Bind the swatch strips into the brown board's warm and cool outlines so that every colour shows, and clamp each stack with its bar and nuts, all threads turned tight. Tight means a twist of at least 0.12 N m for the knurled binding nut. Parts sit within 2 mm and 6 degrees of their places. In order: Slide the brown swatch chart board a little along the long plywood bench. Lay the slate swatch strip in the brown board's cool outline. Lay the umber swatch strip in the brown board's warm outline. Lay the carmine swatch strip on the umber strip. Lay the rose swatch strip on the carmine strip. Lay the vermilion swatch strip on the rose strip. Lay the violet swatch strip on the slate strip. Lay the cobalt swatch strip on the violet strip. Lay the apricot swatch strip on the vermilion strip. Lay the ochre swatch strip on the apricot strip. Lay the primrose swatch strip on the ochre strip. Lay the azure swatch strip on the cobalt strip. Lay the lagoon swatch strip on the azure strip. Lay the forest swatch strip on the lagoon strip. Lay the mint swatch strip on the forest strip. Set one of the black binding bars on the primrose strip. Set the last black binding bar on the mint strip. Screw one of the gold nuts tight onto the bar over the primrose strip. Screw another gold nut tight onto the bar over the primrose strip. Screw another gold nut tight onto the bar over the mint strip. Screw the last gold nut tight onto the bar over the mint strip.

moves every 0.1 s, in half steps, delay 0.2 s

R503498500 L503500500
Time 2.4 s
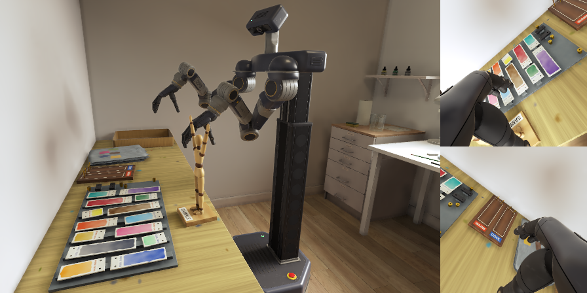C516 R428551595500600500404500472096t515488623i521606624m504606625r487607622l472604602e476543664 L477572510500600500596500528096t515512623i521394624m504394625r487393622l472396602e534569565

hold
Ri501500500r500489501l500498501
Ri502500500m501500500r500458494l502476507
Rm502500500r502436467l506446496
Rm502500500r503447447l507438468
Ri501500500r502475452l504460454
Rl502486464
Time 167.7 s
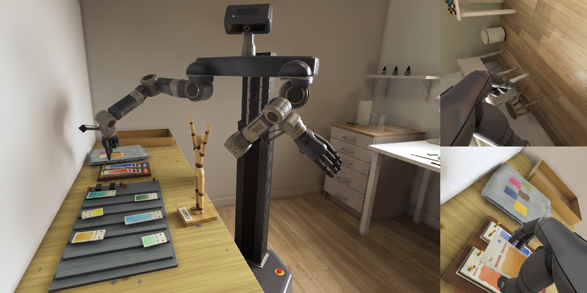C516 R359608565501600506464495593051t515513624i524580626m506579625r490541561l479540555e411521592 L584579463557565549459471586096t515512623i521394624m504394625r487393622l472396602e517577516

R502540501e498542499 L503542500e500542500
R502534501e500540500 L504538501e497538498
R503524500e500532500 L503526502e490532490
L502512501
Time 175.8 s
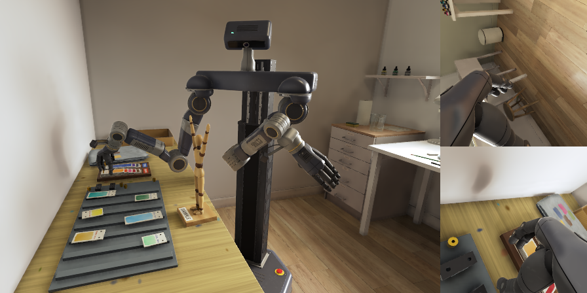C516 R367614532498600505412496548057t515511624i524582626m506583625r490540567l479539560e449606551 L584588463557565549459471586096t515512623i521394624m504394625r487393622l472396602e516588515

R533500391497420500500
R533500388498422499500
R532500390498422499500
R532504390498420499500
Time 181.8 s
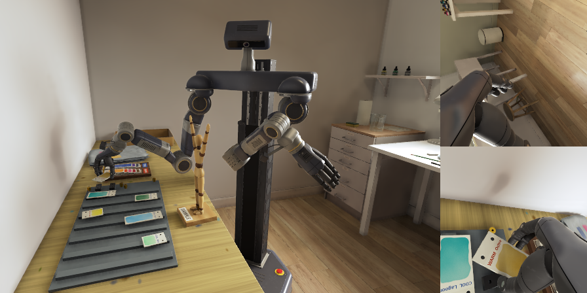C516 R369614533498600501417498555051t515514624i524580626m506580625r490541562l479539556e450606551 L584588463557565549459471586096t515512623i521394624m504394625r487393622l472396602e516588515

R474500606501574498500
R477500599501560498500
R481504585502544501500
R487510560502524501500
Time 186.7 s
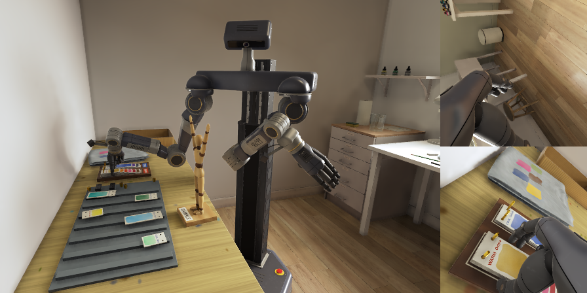C516 R361624566491600501467496594060t515509624i524584626m506585626r491541566l479539559e443601568 L584588463557565550459471586096t515512623i521394624m504394625r487393622l472396602e516588515

Re479470554
Re479466554
Re477462553
Re473456552
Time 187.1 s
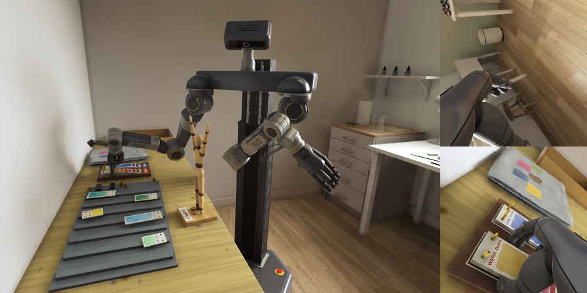C516 R361624566491600501467496594060t515509624i524584626m506585626r491541566l479539559e439595580 L584588463557565550459471586096t515512623i521394624m504394625r487393622l472396602e516588515

R502496501500498500500e471450551
Re470444545
Re468440541
R503498500e467436536
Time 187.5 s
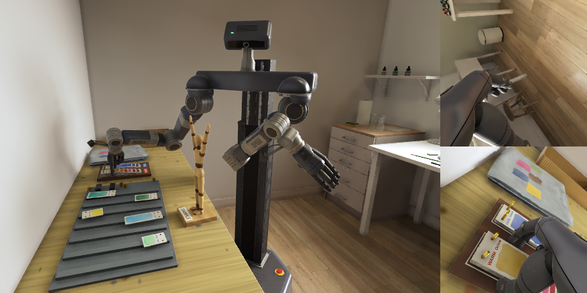C516 R361624566491600501467496594060t515509624i524584626m506585626r491541566l479539559e434584591 L584588463557565550459471586096t515512623i521394624m504394625r487393622l472396602e516588515

Re466432530
Re465428525
R502498501e466424520
Re465422512
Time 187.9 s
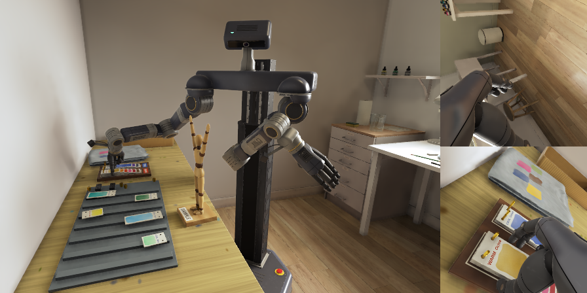C516 R361624566491600501467496594060t515509624i524584626m506585626r491541566l479539559e427570598 L584588463557565549459471586096t515512623i521394624m504394625r487393622l472396602e516588515

Re465420505
Re467416498
Re473428493
hold
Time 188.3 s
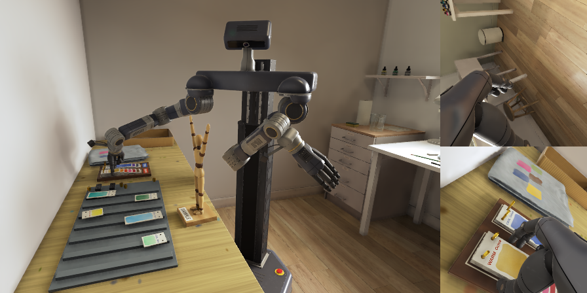C516 R361625566491600501467496594060t515509624i524584626m506585626r491541566l479539559e419552600 L584588463558565549459471586096t515512623i521394624m504394625r487393622l472396602e516588515

R502498501
hold
hold
hold
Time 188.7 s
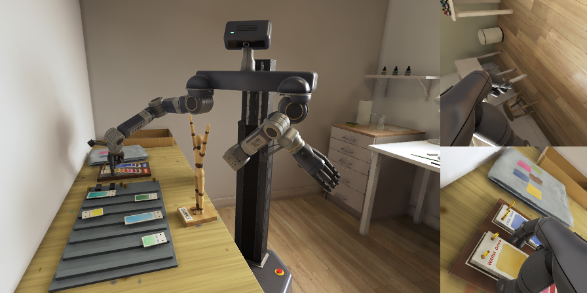C516 R361624566491600501467496594060t515509624i524584626m506585626r491541566l479539559e418548599 L584588463557565549459471586096t515512623i521394624m504394625r487393622l472396602e516588515

R503484500
R503468500t500502501i500498500m500498500e499480504
R503456495t500505500i500499499r500500499l500500499e498474503
R506452485t500501500i500498500r499500500l500499500e492474494
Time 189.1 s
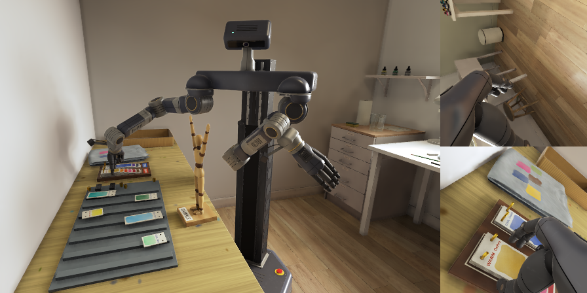C516 R361621566491600501467496594060t515510624i524584626m506584626r491541566l479539559e418546600 L584588463558565549459471586096t515512623i521394624m504394625r487393622l472396602e516588515

R513466458t500504500m500498500
R517484434501498498500t500498500m500499500l500500501
R523494416r500500501
R526496405500498497500t500498500m500501500e464512437
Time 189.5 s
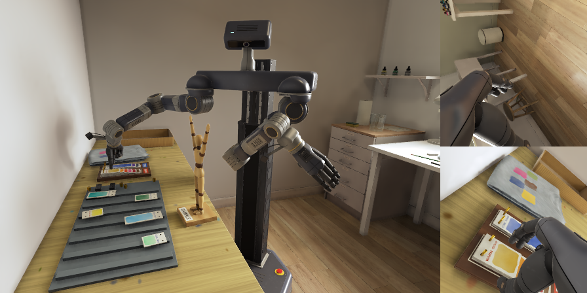C516 R363614557492600501466496594054t515513624i524583626m506582626r490540565l478539559e414543595 L584588463557565549459471586096t515512623i521394624m504394625r487393622l472396602e516588515

R526498401500496497500e463510427
R526498401501496498500e467512422
R526498401501496498500e472516419
R526498401500496497500e477516415
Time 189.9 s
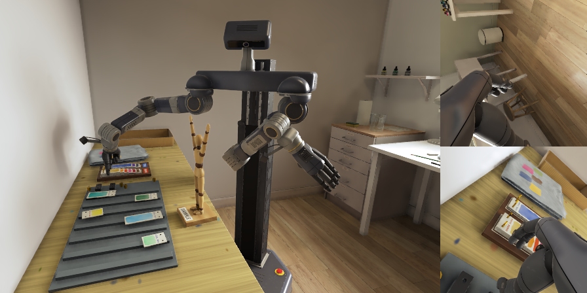C516 R368614535493600502464496593056t515511624i524582626m506583626r490541566l478539560e406546580 L584588463557565549459471586096t515512623i521394624m504394625r487393622l472396602e516588515

R526498401500496497500e482514411
R526500401500496497500e486506409
R528502402e489488401
R525502403501498498500e496484399
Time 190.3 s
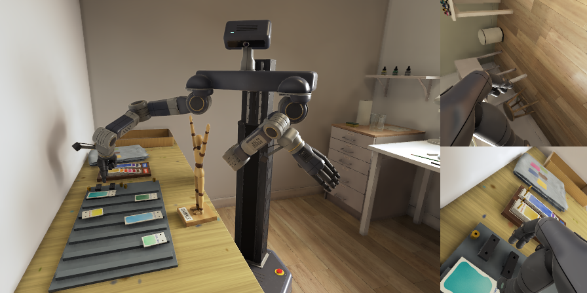C516 R373614513496600502461497592056t515511624i524582626m506583626r490541566l478539560e401548561 L584588463557565549459471586096t515512623i521394624m504394625r487393622l472396602e516588515

R525504403501496498500
R526508401500496497500
R526512401500496497500
R526512405498496499500
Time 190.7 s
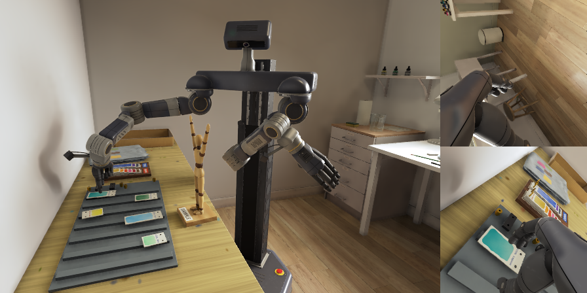C516 R379616488498600503459497591056t515511624i524582626m506583626r490541566l478539560e402548539 L584588463557565549459471586096t515512623i521394624m504394625r487393622l472396602e516588515

R524514411500496500500e536506411
R520516423e540504413
R515520447
R510522473
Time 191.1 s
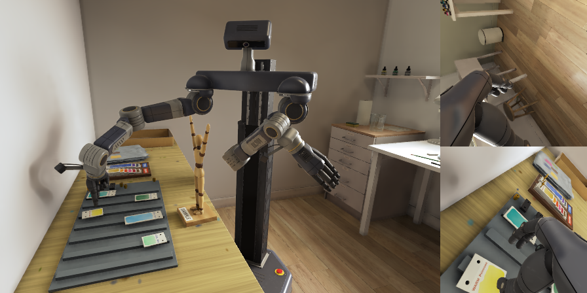C516 R383619471499600503457497590056t515511624i524582626m506583626r490541566l478539560e409550518 L584588463557565549459471586096t515512623i521394624m504394625r487393622l472396602e516588515

R504512491
hold
R500498503
hold
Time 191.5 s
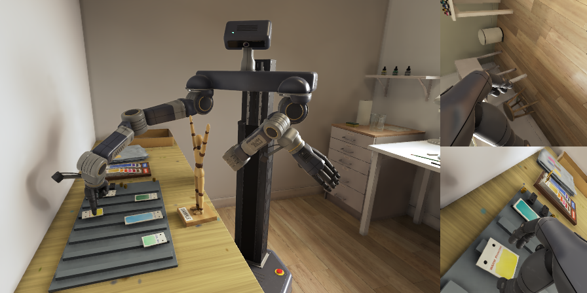C516 R384623467498600503457497590056t515511624i524582626m506583626r490541566l478539560e412552514 L584588463557565549459471586096t515512623i521394624m504394625r487393622l472396602e516588515

R502500501
R503508502
R502516504
R502520504
R503520502
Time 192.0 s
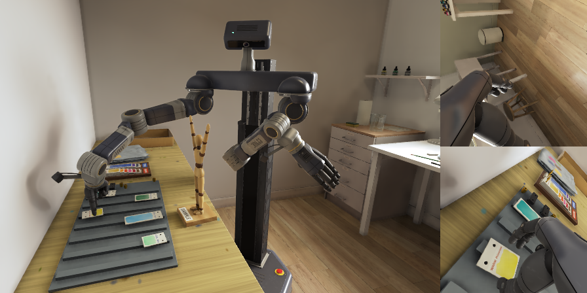C516 R384624468498600503457497590056t515511624i524582626m506583626r490541566l478539560e412553514 L584588463557565549459471586096t515512623i521394624m504394625r487393622l472396602e516588515

R504514501
R502506501
hold
hold
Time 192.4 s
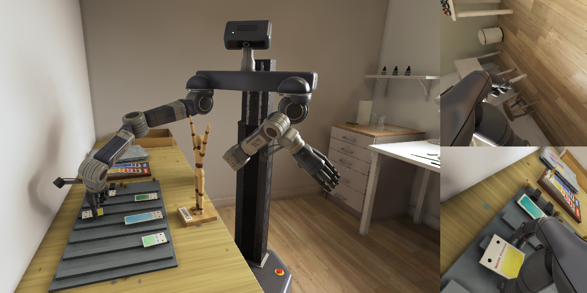C516 R384628468498600503457497590056t515511624i524582626m506583626r490541566l478539560e413555514 L584588463557565549459471586096t515512623i521394624m504394625r487393622l472396602e516588515

Rt500504500i500496500m500496500
R503498500t500505500m500495500
Rt500505500i500495500m500495500
Rt500502500i500499500m500499500
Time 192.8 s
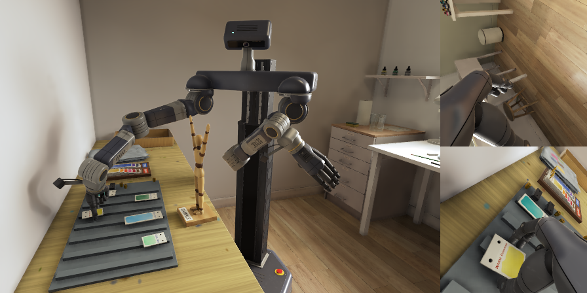C516 R384628468498600503457497590052t515513624i524580626m506580626r490541566l478539560e413555514 L584588463557565549459471586096t515512623i521394624m504394625r487393622l472396602e516588515

Rt500504499m500499499r500500498l501500498
Rr500500497
R502496501i499498499m500498499l501500497
R502484501t500504500r500500497
R502468504
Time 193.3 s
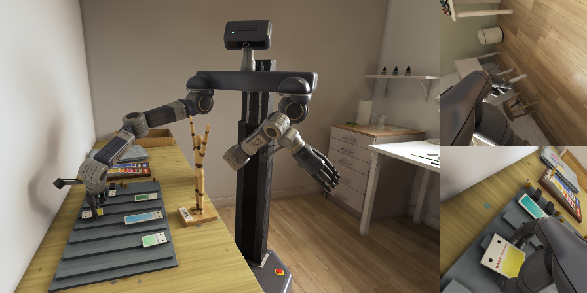C516 R384628468498600503457497590051t515514624i524580626m506580625r490540564l479539558e413555513 L584588463557565549459471586096t515512623i521394624m504394625r487393622l472396602e516588515

R499452509
R496446517i500498500r500501499l500501499
R487450535501498498500e473470538
R478460555501496498500e467472557
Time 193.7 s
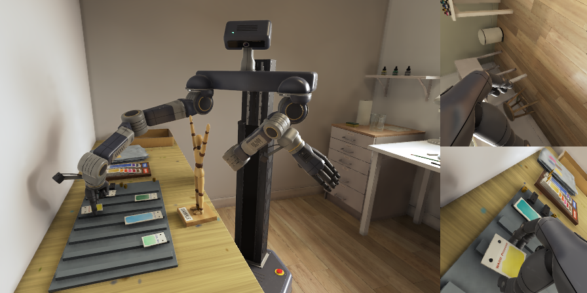C516 R383621469498600503457497590051t515514624i523580625m506580625r490540562l479539556e410551517 L584588463557565550459471586096t515512623i521394624m504394625r487393622l472396602e516588515

R470478577500494500500e464482578
R465492591500494500500e468490590
R462496595500494500500e474492592
R462498595500494500500e481492592
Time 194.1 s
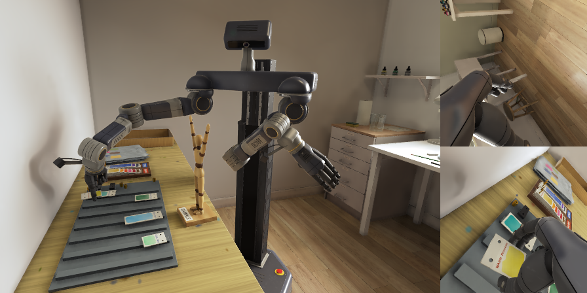C516 R378614482498600503453497588051t515514624i524580625m506580625r490541561l479540556e403546534 L584588463557565550459471586096t515512623i521394624m504394625r487393622l472396602e516588515

R464498589500494500500e488490582
R468498580501494498500e494488574
R477498560
R487500540502498501500
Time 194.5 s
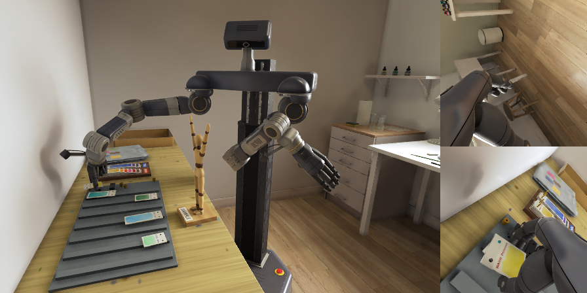C516 R369614502499600502449497586051t515514624i524580625m506580625r490541561l479540556e400544553 L584588463557565550459471586096t515512623i521394624m504394625r487393622l472396602e516588515

R494498518
hold
hold
hold
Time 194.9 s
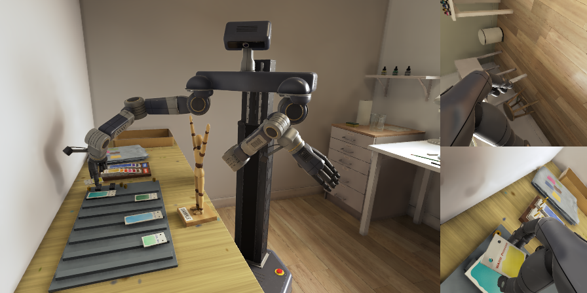C516 R366614510499600503448497585051t515514624i524580625m506580625r490541561l479540556e400543558 L584588463557565550459471586096t515512623i521394624m504394625r487393622l472396602e516589515

B498498495
B491492481
B482484463
B475478450
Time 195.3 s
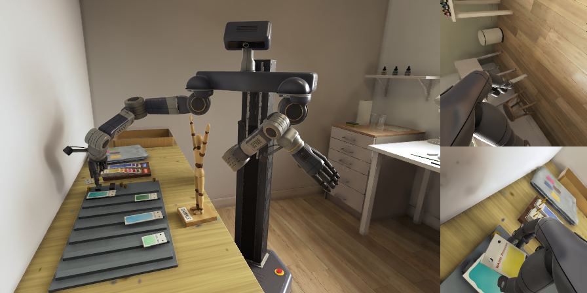C516 R365614515498600504450496587051t515514624i524580625m506580625r490541561l479540556e400543562 L582589462558565548461471587096t515512623i521394624m504394625r487393622l472396602e515589517

B472477445
B474479450
L505502496 B481484462
B491492481
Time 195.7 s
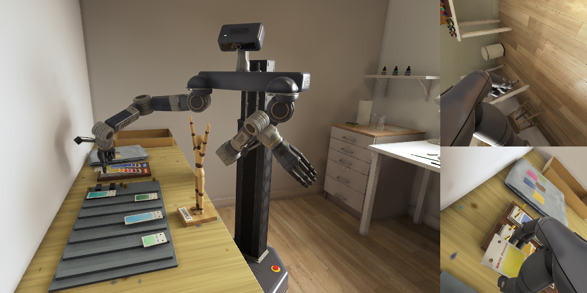C516 R359614558499600503464497593051t515514624i524580625m506580625r490541562l479540556e401543597 L565588472565565538475472592096t515512623i521394624m504394625r487393622l472396602e508589535

hold
R501498491500500500500
hold
hold
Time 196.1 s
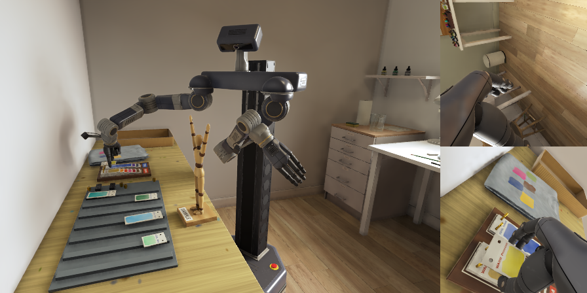C516 R359614564499600503467497594051t515514624i524580625m506580625r490541562l479540556e402543604 L562588472567565536478471593096t515512623i521394624m504394625r487393622l472396602e506589538

hold
hold
hold
R504498498
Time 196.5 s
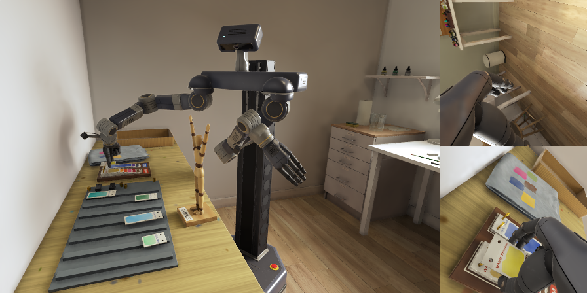C516 R359614565499600502467498594051t515514624i524580625m506580625r490541562l479540556e402543605 L562588473567565536478471593096t515512623i521394624m504394625r487393622l472396602e506589538

hold
hold
R502502501
R500508500
